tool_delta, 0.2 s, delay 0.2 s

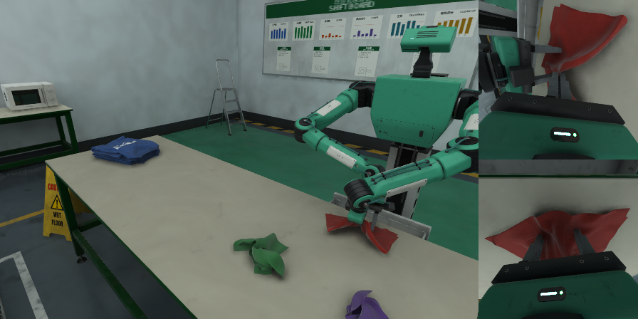R 492 643 915, -14 97 -21, 83 0 -56, 63. L 458 587 870, 37 79 49, -48 61 -63, 2. Base. Camera 1459, 0 37 93, 100 0 0

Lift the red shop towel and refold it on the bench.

R501500502500500500493 L500500500500500500499 B500500500
